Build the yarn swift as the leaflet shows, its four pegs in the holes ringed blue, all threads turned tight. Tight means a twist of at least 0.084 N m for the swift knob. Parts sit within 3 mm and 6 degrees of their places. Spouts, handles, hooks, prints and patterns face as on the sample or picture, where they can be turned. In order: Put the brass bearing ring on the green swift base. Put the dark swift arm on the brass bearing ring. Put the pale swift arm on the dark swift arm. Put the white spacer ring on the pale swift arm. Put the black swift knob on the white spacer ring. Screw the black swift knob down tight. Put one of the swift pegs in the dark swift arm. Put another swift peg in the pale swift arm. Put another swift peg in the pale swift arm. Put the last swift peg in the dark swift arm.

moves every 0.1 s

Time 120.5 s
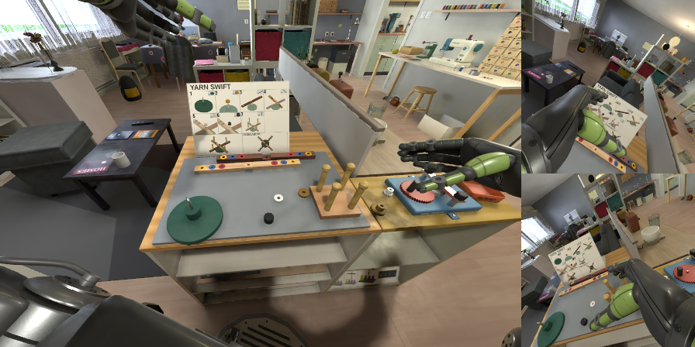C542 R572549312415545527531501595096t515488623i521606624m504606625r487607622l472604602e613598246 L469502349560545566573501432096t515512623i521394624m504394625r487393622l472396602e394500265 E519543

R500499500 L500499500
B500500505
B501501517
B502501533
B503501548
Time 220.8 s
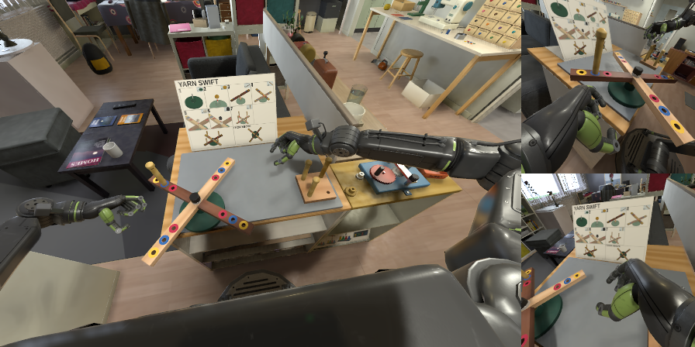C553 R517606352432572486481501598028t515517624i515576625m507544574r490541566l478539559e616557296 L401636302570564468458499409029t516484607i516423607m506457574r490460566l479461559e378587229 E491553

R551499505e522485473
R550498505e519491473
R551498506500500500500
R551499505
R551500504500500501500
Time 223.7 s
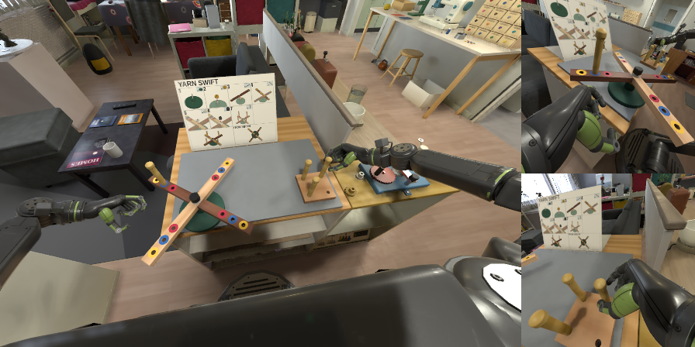C553 R567626359431571490484499599019t515523624i515571625m507544574r490541566l478539559e627560276 L401636303570564468458499409029t516484607i516423607m506457574r490460566l479461559e378587229 E491553

R497502498t500504500i500497500
hold
Rt500504500i500497500
Rt500504500i500497500
hold
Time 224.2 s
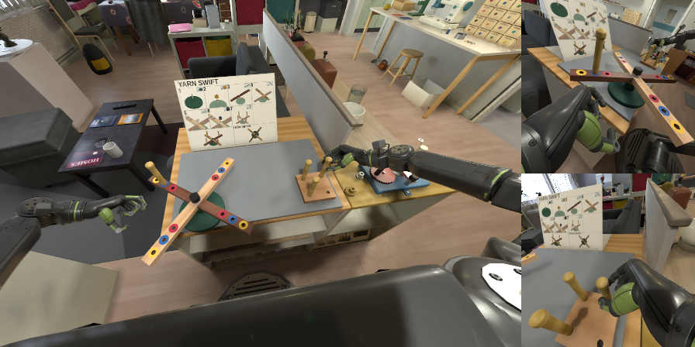C553 R566627359431571490484499599012t516528624i516567625m507544574r490541566l478539559e627560277 L401635302570564468458499409029t516484607i516423607m506457574r490460566l479461559e378587229 E491553

Rt500504500i500497500
Ri500497500
Rt500504500i500497500
Rt499504500i500497500
Rt499500500i499501500
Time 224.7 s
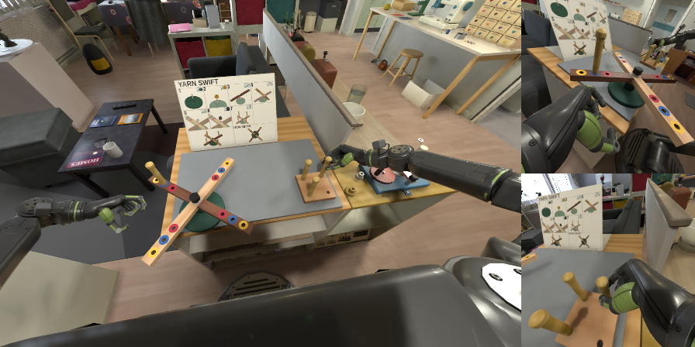C553 R566627359431571490484499599006t516533625i516564625m507544574r490541566l478539559e627560277 L401636302570564468458499409029t516484607i516423607m506457574r490460566l479461559e378587229 E491553

Rt500505498i500495498m500500499l501500499
Rt501510497i502490497m500500497r500500497l501500497
Rt501513496i502487496
Rm500500497r500500497
Rm500500497r500500497l500500498
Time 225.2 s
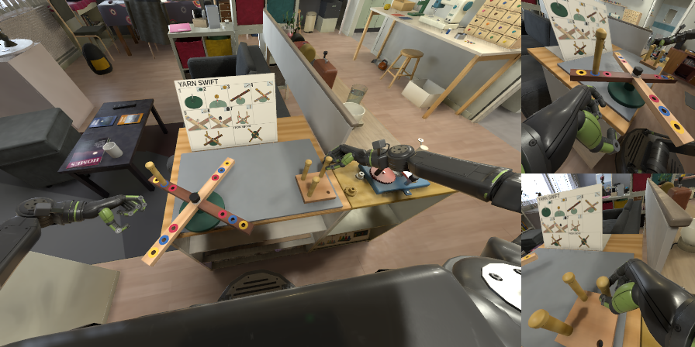C553 R566627359431571490484499599004t515534624i515562625m507544571r490540563l479539557e627560277 L401636302570564468458499409029t516484607i516423607m506457574r490460566l479461559e378587229 E491553

Rt501513496m500500497l500500498
Rm500500497r500500497l501501498
Rm500500497r500500497l501501498
hold
R500497499t501514495i502487496m500500497r500501497l500500498
R500487499t501515495i502486496m500500497
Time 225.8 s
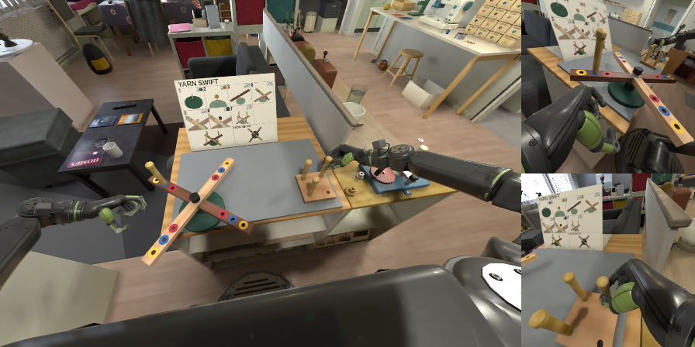C553 R566626359431571490484499599004t515534624i515563625m507544565r491541558l479540553e627560277 L401636302570564468458499409029t516484607i516423607m506457574r490460566l479461559e378587229 E491553

R497476501i503485496l499501498
R483474509i503485495m500501498r499501499
R468479516
R456484518
R452488516t502515495r500501499
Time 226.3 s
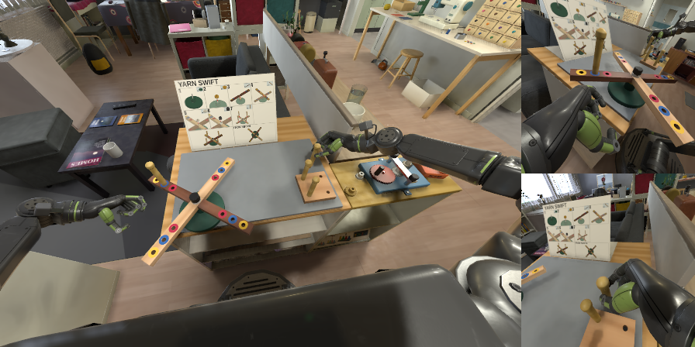C553 R554615365431571490484499599004t515534624i516562625m507545563r490542556l478542551e625558283 L401636303570564468458499409029t516484607i516423607m506457574r490460566l479461559e378587229 E491553

R449490509e483491530
R450490502e483485528
R457491498e483480526
R463494495e483476524
R467494494e479471524 Le501501501
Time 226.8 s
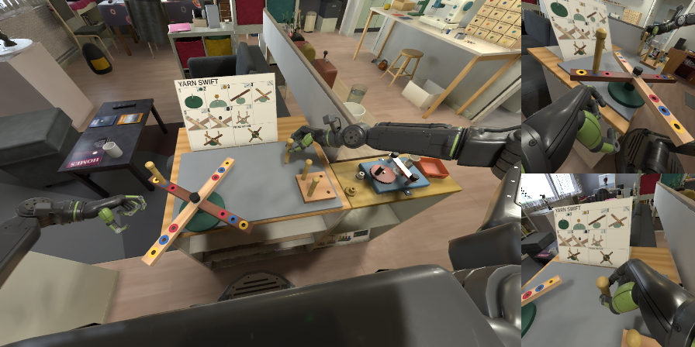C553 R527611366431571490484498599004t515534624i516562625m507545563r490543556l478542551e615550297 L401635302570564468458499409029t516484607i516423607m506457574r490460566l479461559e378587229 E491553

R472494494500500501500e487492515
R480496496e498518503 Le501502500
R486497496500501500500e500523500 Le501501500
R486496496e497515502 Le499497502
R484496496
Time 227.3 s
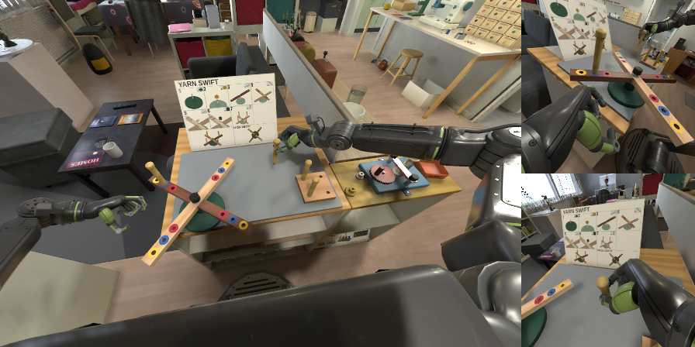C553 R515609364430571490484498599004t515534624i516562625m507545563r490543556l478542551e611553301 L401636302570564468458499409029t516484607i516423607m506457574r490460566l479461559e378587229 E491553

R479496495
R467494493
R456492490
R450491489t503515495i501485495
R449491489
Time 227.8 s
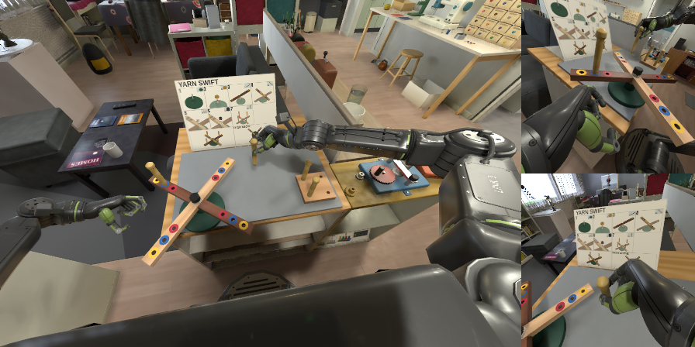C553 R494606360430571490484498599004t516534624i515562625m507545563r490543556l478542551e602561308 L401636302570564468458499409029t516484607i516423607m506457574r490460566l479461559e378587229 E491553

R449491489501501501500e465511521
R451491489e462508520
R454492489
R459494490
R470500493
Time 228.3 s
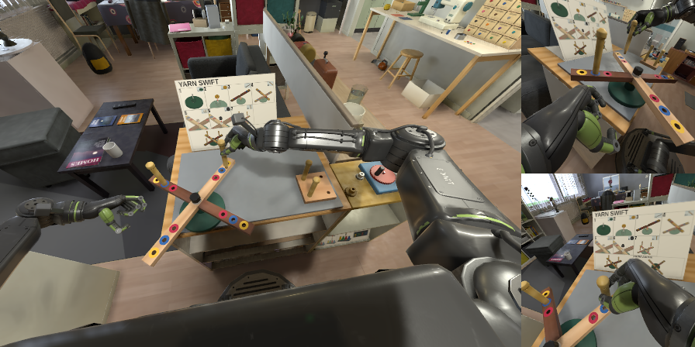C553 R470603354430571491485498599004t517534624i515562625m507545563r490543556l478542551e583566317 L401636302570564468458499409029t516484607i516423607m506457574r490460566l479461559e378587228 E491553

R480503495
R492502497
R499500498
hold
hold
hold
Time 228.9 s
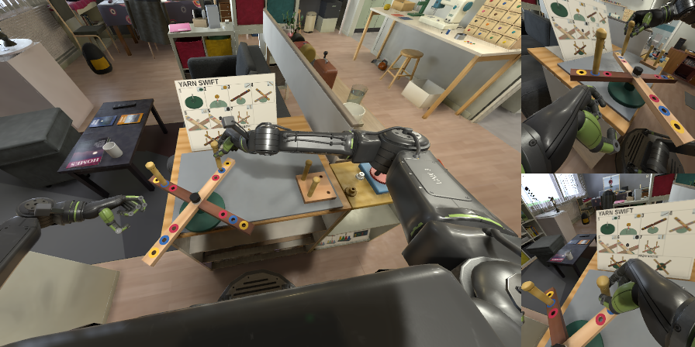C553 R464604353430571491485498599004t517534624i515562625m507545563r490543556l478542551e578569318 L401636302570564468458499409029t516484607i516423607m506457574r490460566l479461559e378587228 E491553

Rt500515495
R502499499
hold
hold
R502499499
R502502499502500499500
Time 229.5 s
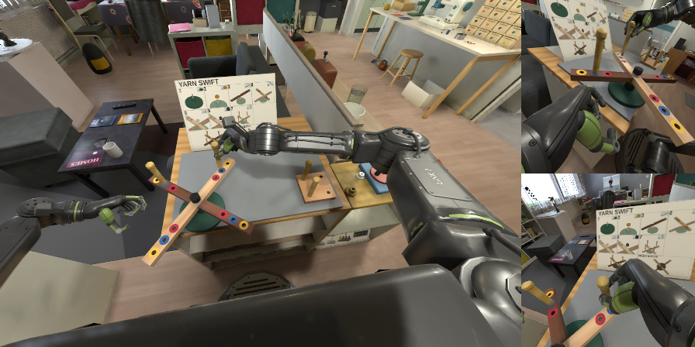C553 R465604353430571491485498599004t516534624i515562625m507545563r490543556l478542551e578569318 L401636302570564468458499409029t516484607i516423607m506457574r490460566l479461559e378587228 E491553

R502505499503500499500
R501506499
R501505499501500500500
R501505499
R501506499
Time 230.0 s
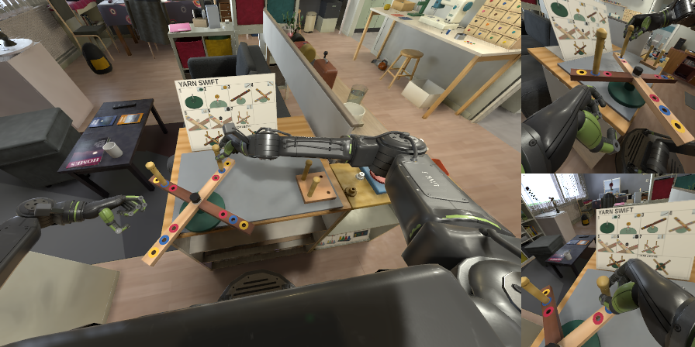C553 R465608353431572493484495599004t516534624i515562625m507545563r490543556l478542551e578571317 L401636302570564468458499409029t516484607i516423607m506457574r490460566l479461559e378587228 E491553

R501505499
R501504499
hold
hold
hold
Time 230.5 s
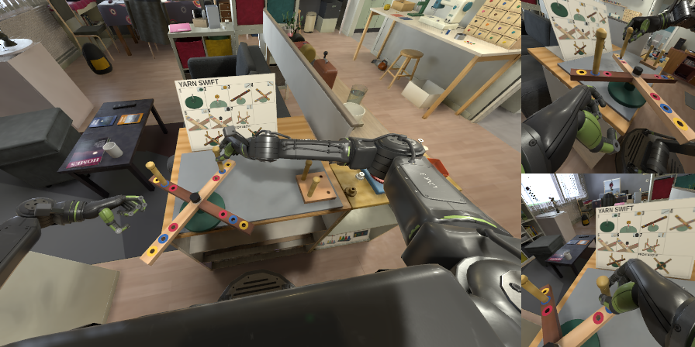C553 R465609353431572493484495599004t516534624i515562625m507545563r490543556l478542551e578573317 L401636302570564468458499409029t516484607i516423607m506457574r490460566l479461559e378587229 E491553

R502502499t501525489i505475489m500500501r500500501
R502503499t504537480i508464480
R502505499500500501500t504538479i508463479
R503507499500500502500i508462479r500501500e502504498
R504509499499500502500t503537480m499500500
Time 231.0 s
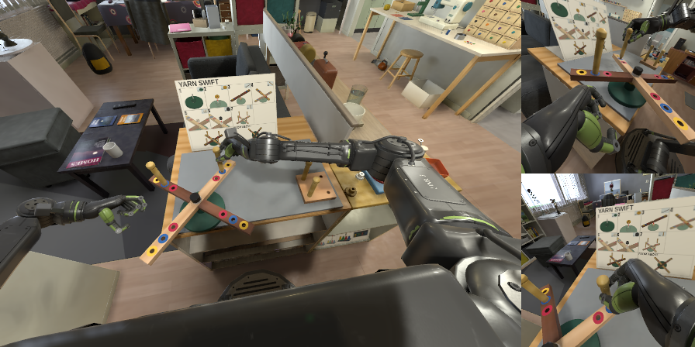C553 R465610353429570493484494599003t517536623i515562625m507545563r490543556l478542551e578574316 L401636302570564468458499409029t516484607i516423607m506457574r490460566l479461559e378587229 E491553

R503510499i508462478
R502511499
R501512499
hold
R502506498
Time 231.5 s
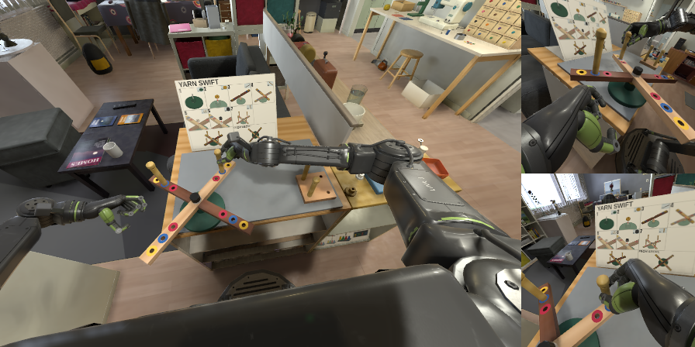C553 R465613353428569493484494599003t517536623i516562625m506545563r490543556l478542551e578576316 L401636303570564468458499409029t516484607i516423607m506457574r490460566l479461559e378587229 E491553

hold
hold
R501499499500500498500t501529487i505470486
R500494499500500497500t500510497i502489497
R499494499t500499500i500501500
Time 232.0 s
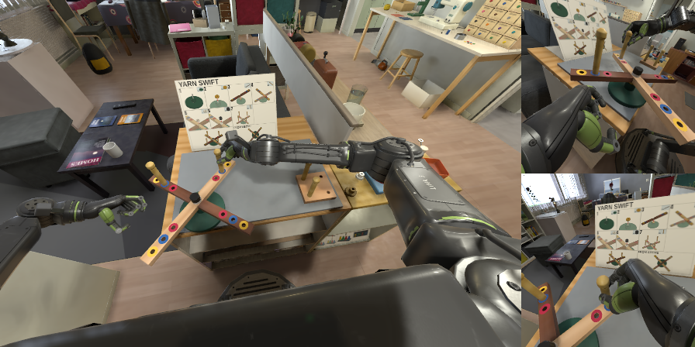C553 R465612353430571493484495599004t517534624i516563625m506545563r490543556l478542551e578574316 L401636302570564468458499409029t516484607i516423607m506457574r490460566l479461559e378587229 E491553

R500496499500500499500t500497500i499503500
Rt500496500i499505500
R504497499t499483500i499515500m500498503r500498504l501499504
R513494501i500513500m500499504r500499504l500499503
R524491501t499489500i500506500m500498508r500498506l501498506
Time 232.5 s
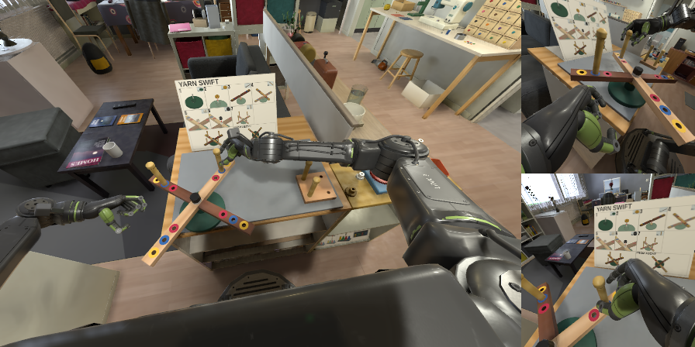C553 R469610354431572493484495599027t516519624i515577625m506544566r490542560l478540554e580573316 L402636302570564468458499409029t516484607i516423607m506457574r490460566l479461559e378587228 E491553

R538491498m500500506r500500504l500500503e533486491
R548493494m500500506l500500503e542484485
R552495490499500500500r500500502l500500502
R552497488
R552498488499499500500
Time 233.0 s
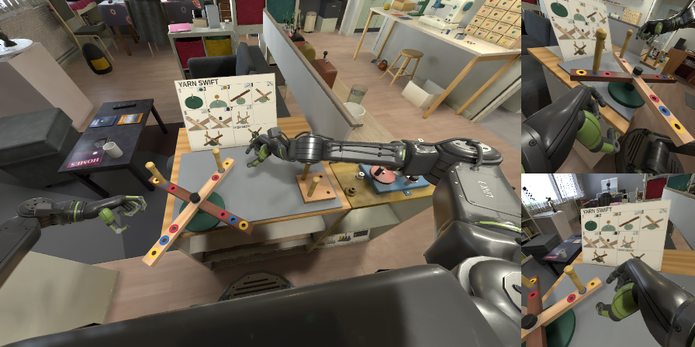C553 R494608350431572493485495599027t515517624i515576625m506543574r490541564l478540558e602566307 L401636302570564468458499409029t516484607i516423607m506457574r490460566l479461559e378587228 E491553

R551498488m500500501r500499501l501500501
R551497488499500500500
R551497488r500499501e534478465
R552497488499499500500r500500501
R551497489l500499501
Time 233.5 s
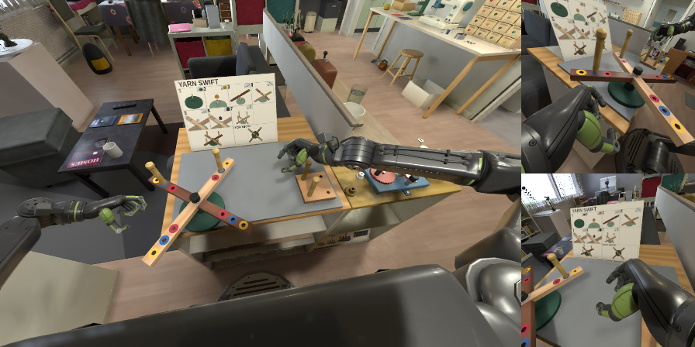C553 R523607344431571491484497599027t515517624i515576625m506543574r490540566l479540559e622556288 L401636302570564468458499409029t516484607i516423607m506457574r490460566l479461559e378587229 E491553

R549499489
R547500489499500500500
R545503489
R545506489499499500500
R541514490
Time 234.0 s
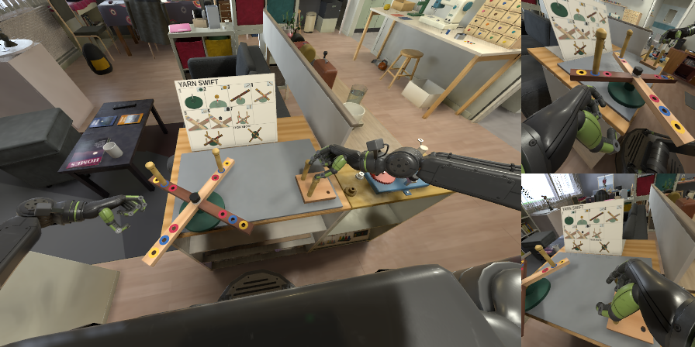C553 R549609339430571491485498599027t515517624i515576625m506543574r490540566l479539560e632551267 L401636303570564468458499409029t516484607i516423607m506457574r490460566l479461559e378587229 E491553

R534522491
R523526494
R510525498499500500500
R502517500
R500507499
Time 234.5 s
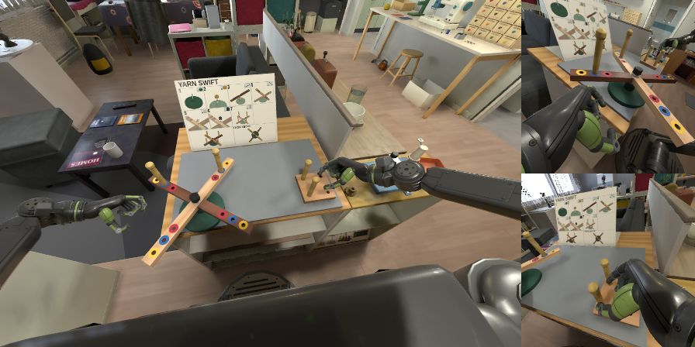C553 R557621337431571490485500599027t515517624i515576625m506543574r490540566l479539560e632552264 L401636303570564468458499409029t516484607i516423607m506457574r490460566l479461559e378587229 E491553

R500501499
hold
Rt500501500
R498501499t500505500i500496500
R494504498
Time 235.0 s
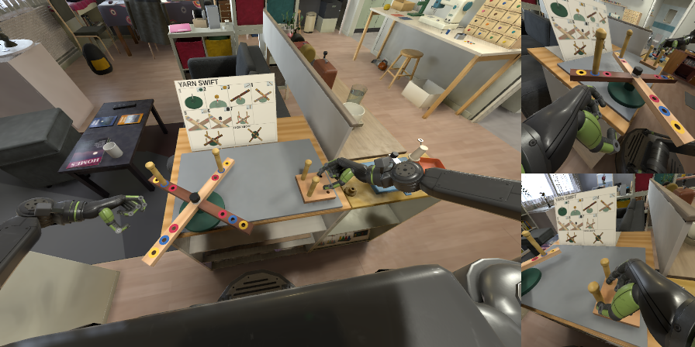C553 R556622337431571490485499599024t516520624i515574625m506543574r490540566l479539560e632552265 L401636303570564468458499409029t516484607i516423607m506457574r490460566l479461559e378587229 E491553

R490508498i500496500
R488511498t500504500i500496500
R489511498501500500500i499496500
R491508498t499503500i499496500
R495505498t500503500i500495500
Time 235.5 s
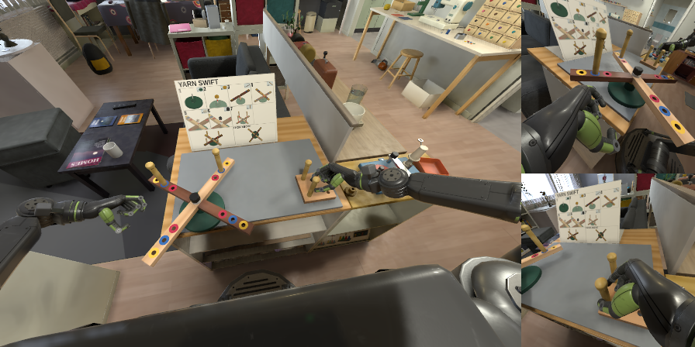C553 R551627337431572490485499599017t515524624i515569625m506543574r490540566l479539560e631554269 L401636303570564468458499409029t516484607i516423607m506457574r490460566l479461559e378587229 E491553

Rt499504500i500495500
Rt500504500i500495500
Rt500504500i500495500
Rt500504500i500495500
Rt500504500i501494500
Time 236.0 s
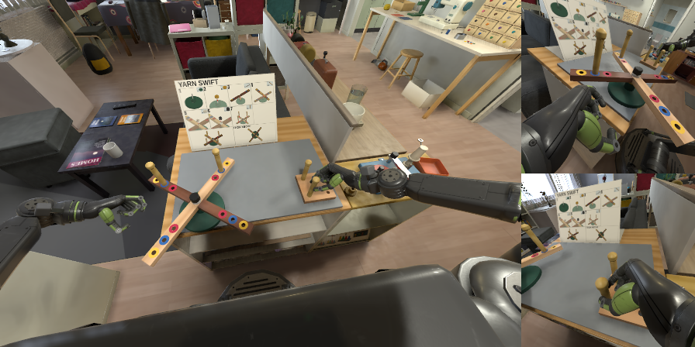C553 R550627337431572490485499599007t515530624i515562626m506543574r490540566l479539560e631554270 L401636303570564468458499409029t516484607i516423607m506457574r490460566l479461559e378587229 E491553

Rt500504500i501496500
Rt500503499i501495498m500500499l500500499
Rt500509497i501490496m500500497r500500497l500500498
Rt501514495i502486494l501500497
Ri502488496m500500497r500500497
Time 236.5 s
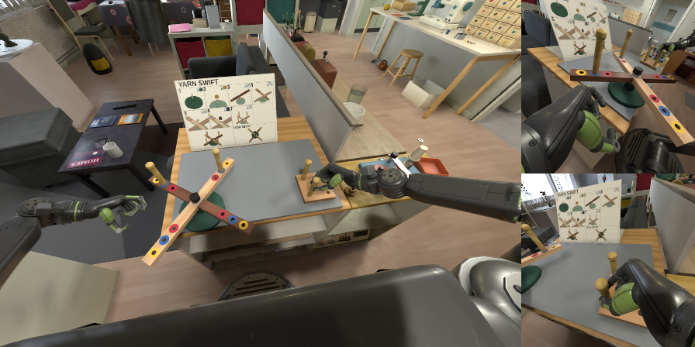C553 R550627337431572490485499599006t515531624i516559625m506543572r490540563l479539558e631554270 L401636303570564468458499409029t516484607i516423607m506457574r490460566l479461559e378587229 E491553

Rt502515496i502487496m500500497r500500497l501501497
Rm500500497
Rm500500497r500500497l500500498
Rm500500497r500500497l500500498
R499499499
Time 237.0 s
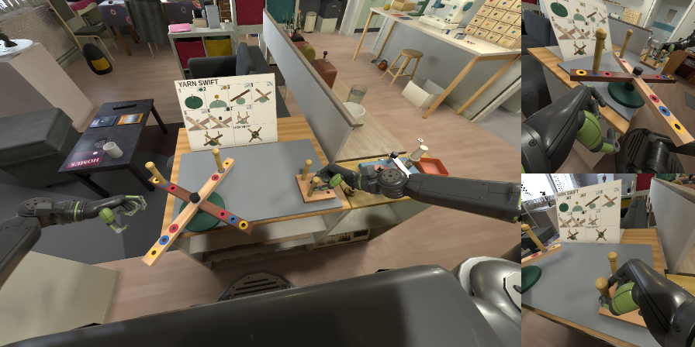C553 R550627337431572490485499599005t515531624i516559625m506544567r491540559l479539554e631554270 L401636303570564468458499409029t516484607i516423607m506457574r490460566l479461559e378587229 E491553

Rm500500497r499501497l500501498
hold
Rm500500497l500501498
hold
R501496499t502515495i503485494m500501498r500501499l500501499
R501485499t502516495i503484494
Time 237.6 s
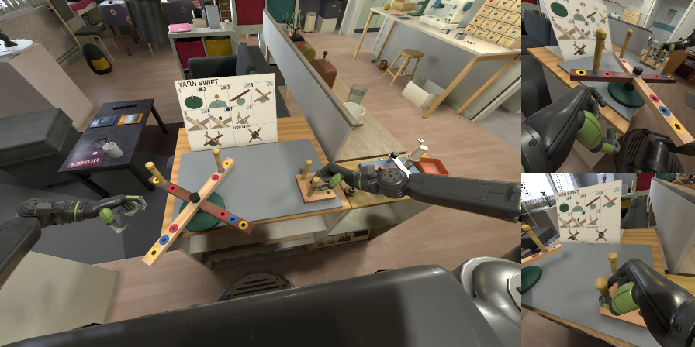C553 R550626336431571490485499599006t515531624i516559625m506544563r490542557l478541551e631554270 L401636303570564468458499409029t516484607i516423607m506457574r490460566l479461559e378587229 E491553

R498475500500499500500r500502499l500501499
R488476501
R479483501e497495510
R475485501500499500500
R473486501500498500500
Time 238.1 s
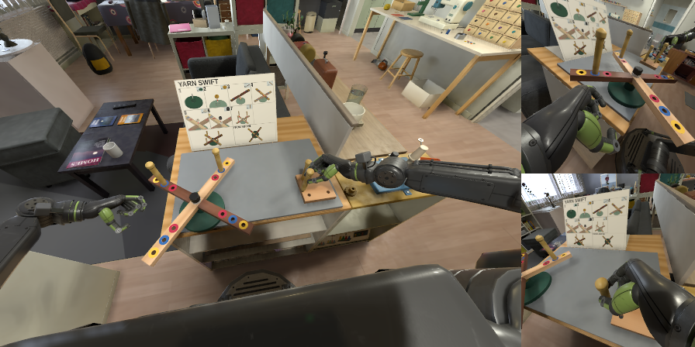C553 R543616337431571489483499598006t515531624i516559625m506545563r490543556l478542551e630550272 L401635303570564468458499409029t516484607i516423607m506457574r490460566l479461559e378587229 E491553

R469486501
R466488500500499500500
R461488496500499501500
R455488490500498501500
R452488485500498500500
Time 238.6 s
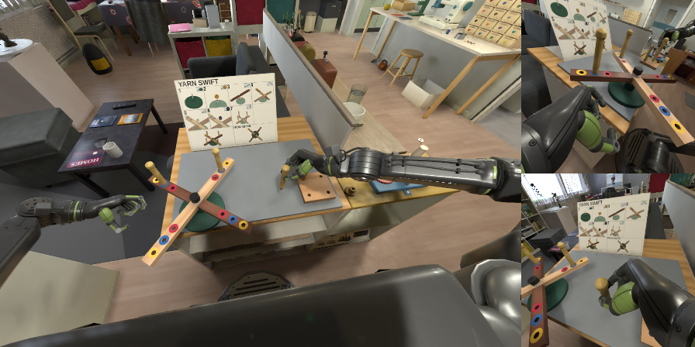C553 R519609334431571486478499598006t515531624i516559625m506545563r490543556l478542551e624554284 L401635303570564468458499409029t516484607i516423607m506457574r490460566l479461559e378587229 E491553

R451488481500498500500
R452489477
R453490474500498501500
R455491473
R455492472500498500500
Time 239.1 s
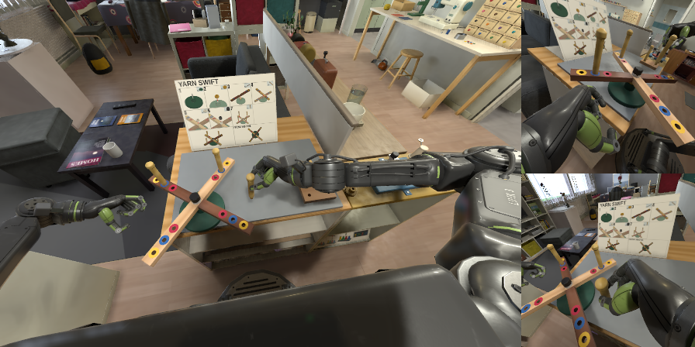C553 R493604321432571483475499597006t515531624i516559625m506545563r490543556l478542551e610564300 L401635302570564468458499409029t516484607i516423607m506457574r490460566l479461559e378587229 E491553

R455492472500498500500e455515533
R455491473500498500500t503517494e450513531
R454492472500498500500e445514528
R455493472499498500500e441513523
R455493472500498500500e439511519
